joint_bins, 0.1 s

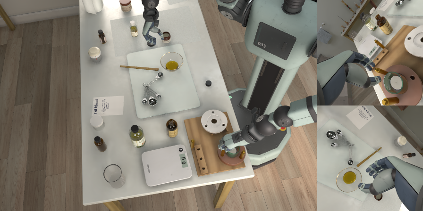R joints 155 7 -60 121 -26 -34 13, 299 -437 211, -28 49 -83, 50 -66 -56, 32, tips 13 17 104, 18 61 106, 3 61 105, -10 62 102. L joints 123 26 39 111 17 5 -52, 501 69 117, -1 -3 -100, -73 69 -1, 26, tips 13 -20 105, 20 -59 105, 5 -58 105, -8 -34 55. Torso joints 683. Base. Camera 977 201 1196, -36 -37 -86, -63 78 -7

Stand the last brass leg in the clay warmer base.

128 128 128 128 128 128 128 102 128 128 128 128 128 128 128 128 128 128 128 128 124 115 133 116 130 125 135 82 128 128 128 128 128 128 128 128 128 128 128 128 128 128 128 128
